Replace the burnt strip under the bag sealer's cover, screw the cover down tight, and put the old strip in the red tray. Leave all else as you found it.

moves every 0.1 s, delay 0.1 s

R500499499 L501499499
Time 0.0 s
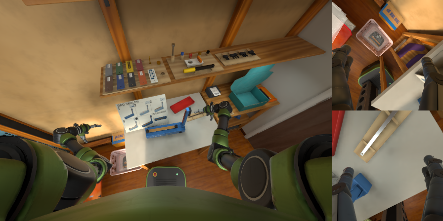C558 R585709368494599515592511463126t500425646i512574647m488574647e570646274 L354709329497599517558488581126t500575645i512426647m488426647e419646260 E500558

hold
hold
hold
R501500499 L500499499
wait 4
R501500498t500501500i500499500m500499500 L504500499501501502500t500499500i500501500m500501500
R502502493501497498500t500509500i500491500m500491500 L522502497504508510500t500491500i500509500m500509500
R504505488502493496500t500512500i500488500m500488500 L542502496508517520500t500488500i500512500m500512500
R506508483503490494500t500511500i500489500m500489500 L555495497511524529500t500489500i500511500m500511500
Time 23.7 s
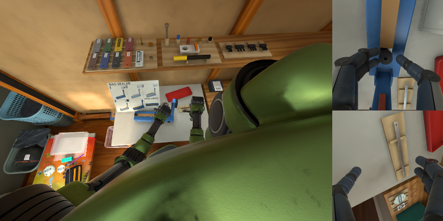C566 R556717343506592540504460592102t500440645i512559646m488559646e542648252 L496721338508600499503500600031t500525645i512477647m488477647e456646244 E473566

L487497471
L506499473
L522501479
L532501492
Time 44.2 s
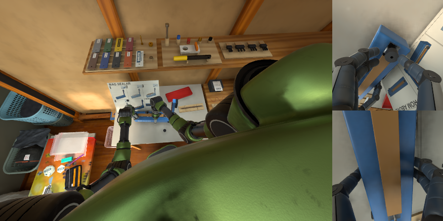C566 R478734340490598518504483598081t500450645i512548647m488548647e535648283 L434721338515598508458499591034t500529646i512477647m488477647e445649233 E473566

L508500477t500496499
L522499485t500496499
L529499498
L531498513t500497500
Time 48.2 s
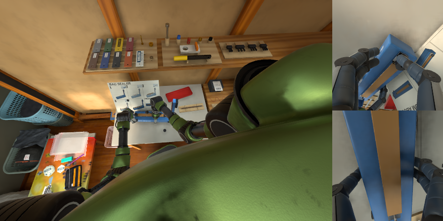C566 R478734341490598518504483598081t500450645i512548647m488548647e535648284 L436721331515599507457500590030t500524645i512477647m488477647e446650227 E473566

L523498524
L509499528t500504501
L493500523t500505501
L479500513t500504501
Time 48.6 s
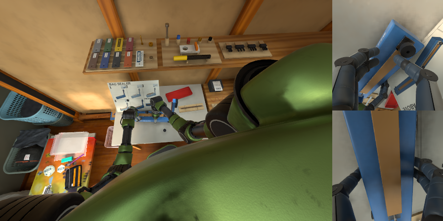C566 R478734340490598517504483598081t500450645i512548647m488548647e534648284 L442721338515599508457500590028t500522645i512477647m488477647e446649234 E473566

L472500499t500504500
L471500486t500503500
L479500477
L492500473t500497500
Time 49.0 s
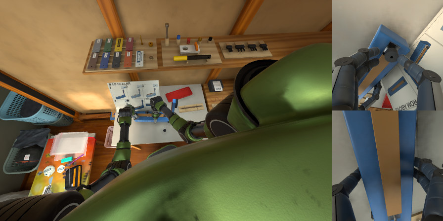C566 R478734340490598517504483598081t500450645i512548647m488548647e535648283 L434721338515598508457500590035t500529646i512477647m488477647e445649233 E473566

L508499477
L522499485t500496499
L529498498
L532498513
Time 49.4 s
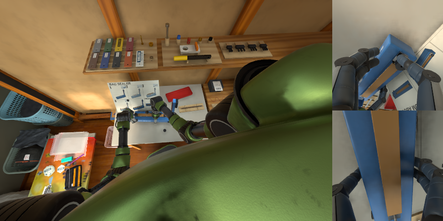C566 R478734341490598518504483598081t500450645i512548647m488548647e535648284 L436721331515599507457500590031t500525645i512477647m488477647e446650227 E473566

L524498524
L509499528t500504502
L492501525497500505500t500505502
L478502520494500513500
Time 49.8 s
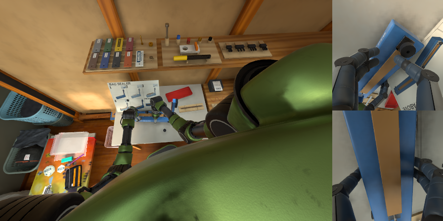C566 R478734340490598517504483598081t500450645i512548647m488548647e534648284 L442721338515599507457500590028t500522645i512477647m488477647e446649235 E473566

L475501512492500516500t500503501
L482500506
hold
Lt500499499
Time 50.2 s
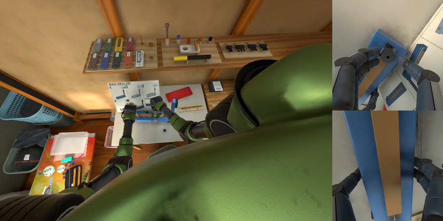C566 R478734340490598517504483598081t500450645i512548647m488548647e535648283 L435721342501600500457500590031t500525646i512477647m488477647e446647242 E473566

L500499499500500501500
hold
hold
L494500486504500491500
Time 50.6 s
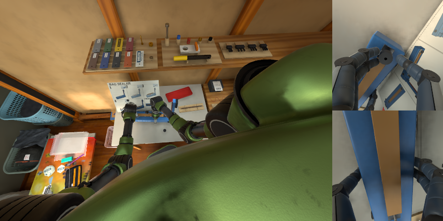C566 R478734340490598518504483598081t500450645i512548647m488548647e535648283 L434721342500600500457500590030t500524645i512477647m488477647e446647242 E473566

L488499473508500484500
L491499467508500485500
L501497470
L517498480
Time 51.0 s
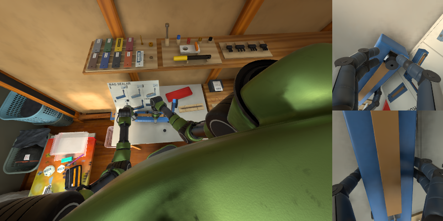C566 R478734340490598518504483598081t500450645i512548647m488548647e535648283 L432721335514599507457500590031t500525645i512477647m488477647e445649230 E473566

L527498491
L530498506
L528497519t500501501
L515499526t500504502
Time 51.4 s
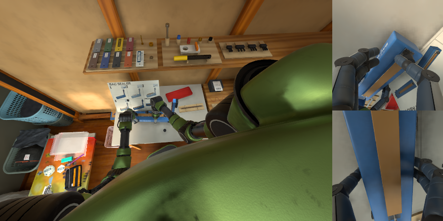C566 R478734341490598518504483598081t500450645i512548647m488548647e535648284 L440721333515599508457500590026t500520644i512477647m488477647e446649229 E473566

L501500527
L485501518t500505501
L474500506t500505501
L471500492
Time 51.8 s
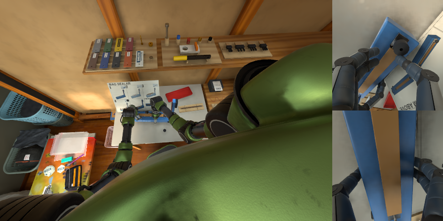C566 R478734340490598517504483598081t500450645i512548647m488548647e534648283 L440721340515599507457500590031t500525646i512477647m488477647e445649235 E473566

L474500481
L486500475
L500500474t500496499
L515499481500500500500t500496499
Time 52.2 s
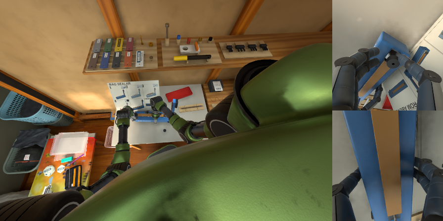C566 R478734340490598518504483598081t500450645i512548647m488548647e535648283 L433721335515599508457500590034t500528647i512477647m488477647e445649230 E473566

L527499491
L530498506t500496499
L530497520
L516498527
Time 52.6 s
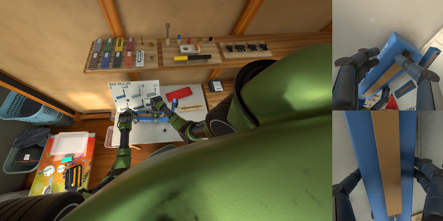C566 R478734341490598518504483598081t500450645i512548647m488548647e535648284 L440721333515599507457500590026t500520644i512477647m488477647e447649229 E473566

L501500527t500505501
L485501517
L474500506t500504501
L471500492t500503501
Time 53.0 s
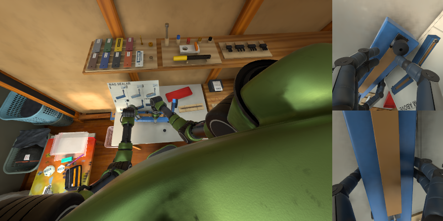C566 R478734340490598517504483598081t500450645i512548647m488548647e534648283 L440721340515599507457500590029t500524645i512477647m488477647e445649235 E473566

L473500481
L486500474
L500500474t500497499
L516499481t500497499
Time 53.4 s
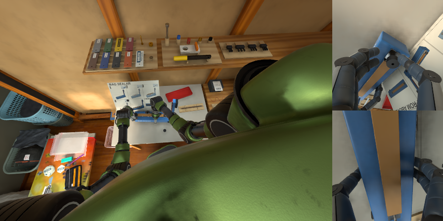C566 R478734340490598518504483598081t500450645i512548647m488548647e535648283 L432721335515599508457500590033t500527646i512477647m488477647e445649230 E473566

L527499491t500497499
L530498505t500497500
L530497519
L516498527
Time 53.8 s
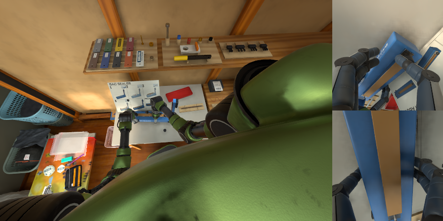C566 R478734341490598518504483598081t500450645i512548647m488548647e535648284 L440720333515599507457500590026t500520644i512477647m488477647e447649229 E473566

L501500527499500501500t500504501
L484502522496500508500t500503501
L475502515493500515500
L479501508494500515500t500501500
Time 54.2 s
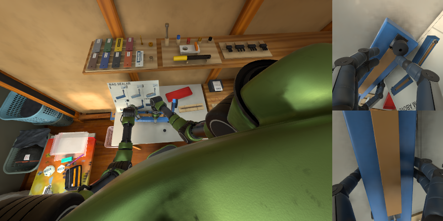C566 R478734340490598517504483598081t500450645i512548647m488548647e535648283 L439721341510599505457500590030t500524646i512477647m488477647e446648238 E473566

L488499504
L496499501
L499499499499500501500
hold
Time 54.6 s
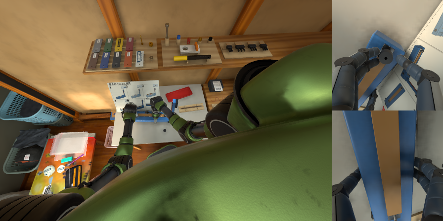C566 R478734340490598517504483598081t500450645i512548647m488548647e535648283 L435721342500600501457499590030t500524646i512477647m488477647e446647241 E473566

hold
hold
Lt500495500i500505500m500506499
hold
Lt500495500i500505500m500506500
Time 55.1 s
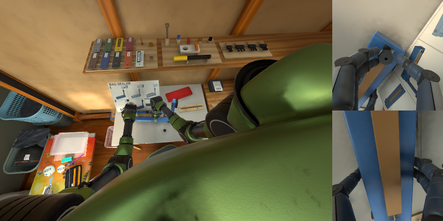C566 R478734340490598517504483598081t500450645i512548647m488548647e535648283 L435721342500600500457500590026t500522646i512479647m488479647e446647242 E473566

Lt500495500i500505500m500505500
Lt500497500i500505500m500499500
Lt500498499i500502499m500502499
Lt500494498i500504498m500505498
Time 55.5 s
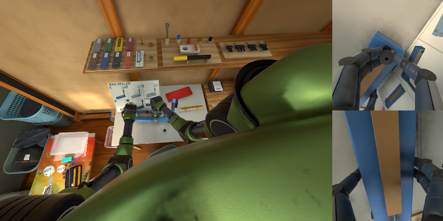C566 R478734340490598517504483598081t500450645i512548647m488548647e535648284 L435721342500600500457500590020t500519646i512482647m488481647e446647242 E473566

Lt500492496i500506497m500509497
Lt500493497i500505498m500506498
Lm500506499
L500499500500496500500t500494498m500506498
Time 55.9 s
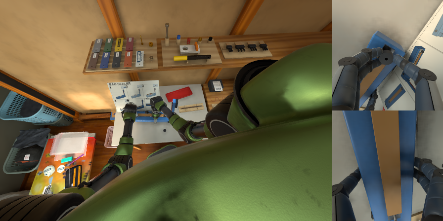C566 R478734340490598517504483598081t500450645i512548647m488548647e535648283 L435721342500600500457500590019t500518645i512482646m488482647e446647241 E473566

L500498500500488500500
L500495500501486500500
L501490499501489500500
L499484499
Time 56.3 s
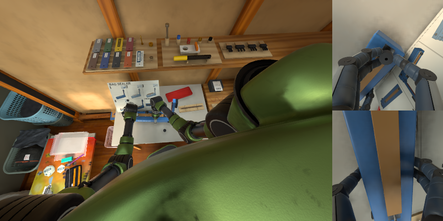C566 R478734340490598517504483598081t500450645i512548647m488548647e535648283 L435720342500600500447500585019t500518645i512482646m488482647e446647242 E473566

L497479497500499500500
L487481490500502500500
L471489480499505500500
L461504473499506500500
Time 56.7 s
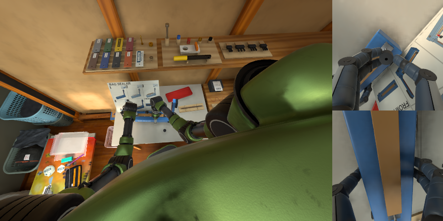C566 R478734340490598517504483598081t500450645i512548647m488548647e535648283 L431714340500600500447500585019t500518645i512482646m488482647e446648239 E473566

L460519474500506500500i500506498m500507498
L470533480500505500500
L483543488t500493498
L493546495
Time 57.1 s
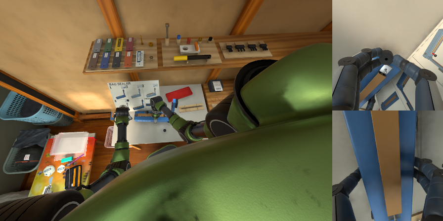C566 R478734340490598518504483598081t500450645i512548647m488548647e535648284 L420721333501600500452500588019t500518645i512482646m488483647e444649235 E473566

L499545498t500492498i500507498m500508498
L501537499t500491497m500509497
L501527499i500508498
L501515499
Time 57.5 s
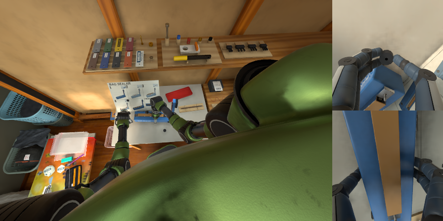C566 R478734340490598517504483598081t500450645i512548647m488548647e535648283 L419736332500600499452501588018t500518645i512483646m488483647e443648239 E473566

L500507499
hold
L500500499
hold
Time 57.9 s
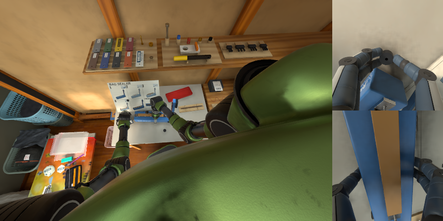C566 R478734340490598517504483598081t500450645i512548647m488548647e535648284 L419739332500600500452500588018t500518645i512483646m488483646e443648239 E473566

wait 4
L501501499
hold
hold
hold
Rt500509501i500494500m500494500 Lt500496499i500504499m500504499
Rt500500501i500500501m500500501 Lt500499500i500501500m500500501
Rt500499500i500502500m500502500 Lt500501500i500498500m500498500
Rt500498500i500503500m500503500 Lt500503500i500497500m500497500
R500500499t500497500i500504500m500504500 Lt500504500i500496500m500496500
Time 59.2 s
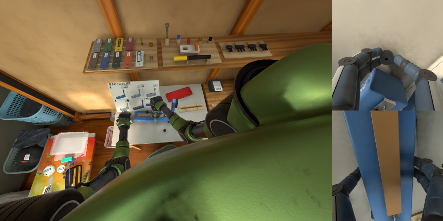C566 R478734340490598517504483598086t500447646i512550647m488550647e535648284 L419739332500600500452500588023t500521645i512481647m488481647e443648239 E473566

Rt500493500i500508500m500508500 Lt500508500i500492500m500492500
Rt500492500i500508500m500508500 Lt500506500
Rt500495499
Li500498500
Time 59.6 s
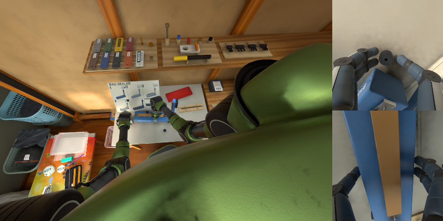C566 R478734340490598518504483598101t500440646i512558647m488558647e535648283 L419739332500600500452500588036t500527645i512474647m488474647e443648239 E473566

hold
R501494498 L500499499
R502484497
R502472496 L500496499
R502462496 L501492499
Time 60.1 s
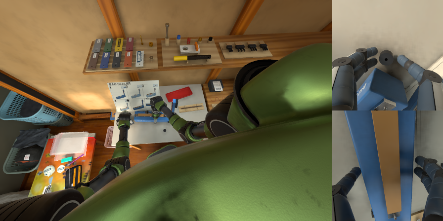C566 R478731340490598518504483598101t500440645i512559647m488558647e536649282 L419739332500600500452500588037t500527645i512473647m488473647e443648239 E473566

R503456500502500500500 L501484499
R504453509506502498500t500500501 L501477499
R506451521511504496500 L501470496502500500500
R508450534518507494500 L502465490505500500500
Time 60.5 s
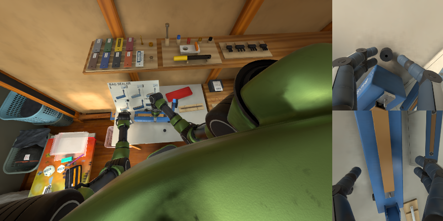C566 R479717341491597521505479598102t500440645i512559647m488558647e538649279 L419734332500600500452500588037t500527645i512473647m488473647e444648236 E473566

R511450545523508494500 L506463479512502501500
R514452551526507495500 L514464463522504501500
R520457555526503497500 L527465460527508502500
R528464556524498499500 L543468471527513504500
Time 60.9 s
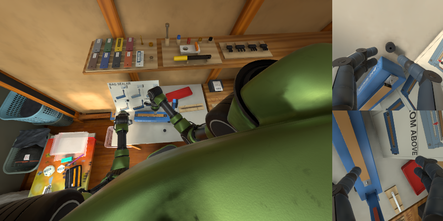C566 R483701357500589545510455589102t500440646i512559647m488558647e539649279 L422722325500599516455486588037t500527645i512473647m488473647e448650213 E473566

R538473556520491503500 L556472492520517507500
R548483556516485507500 L563480511511519508500
R557488549513487510500 L565487526500519507500
R565490536512494511500 L564494534489519505500
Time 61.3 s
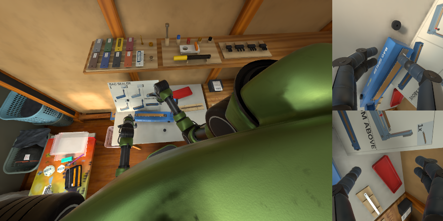C566 R496691377490577563504437577102t500440646i512559647m488558647e541649280 L439713324497593536473465590037t500527645i512473647m488473647e447649205 E473566

R570490523510503507500 L562499538480518504500
R573493514508509499500 L559504538475518502500
R574498508506512490500 L550508533475516500500
R574503504504512484500 L537513525480512499500
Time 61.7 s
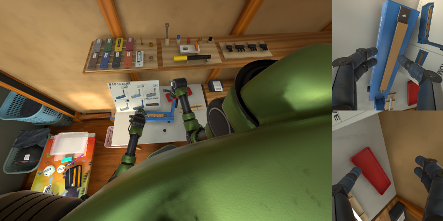C566 R518689385487569571509429570102t500440646i512559647m488558647e544650273 L459714335498599516494484599037t500527645i512473647m488473647e448650228 E473566

R571509494500511482500 L523513515487508499500
R566514481496510484500 L511509507493504499500
R556519464491507488500
R542523448486503492500 L501500499
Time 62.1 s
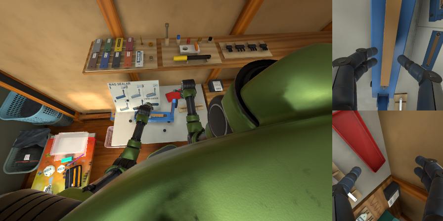C566 R542692382508570571505429570102t500440646i512559647m488558647e545650268 L467718340499600500503500600037t500527645i512473647m488473647e450648238 E473566

R528526438483500497500 L500499498
R517529434481499501500
R511533436481498503500
R508537441482497504500
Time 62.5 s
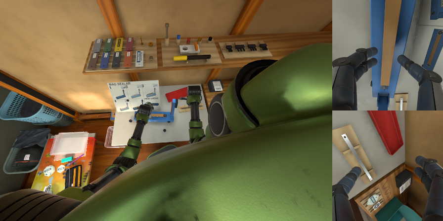C566 R552701363510582557503443582102t500440646i512559647m488558647e544649259 L467718340500600500503500600037t500527645i512473647m488473647e450648239 E473566

R505538453485497504500
R503536467490498503500
R502527481494499501500
R501516491497500500500
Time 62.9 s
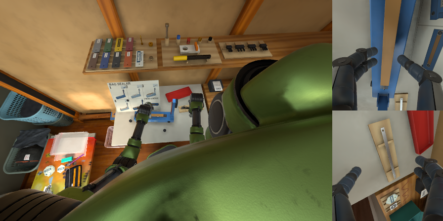C566 R554714348505590543502457590102t500440646i512559647m488558647e543648254 L467718341500600500503500600037t500527645i512473647m488473647e450648239 E473566

hold
hold
hold
hold
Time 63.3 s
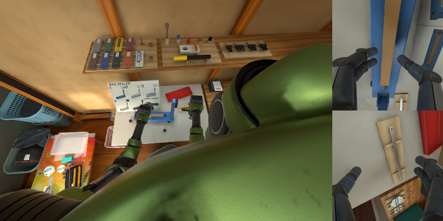C566 R554717347505591541502458591102t500440646i512559647m488558647e543648254 L467718340500600500503500600037t500527645i512473647m488473647e450648239 E473566

Rt500507500i500493500m500493500 L499507499
Rt500511500i500490500m500490500 L498513500
Rt500511500i500490500m500490500 L498517500
Rt500511498i500489498m500490498 L499515500
Rt500511493i500489494m500489494 L500513499
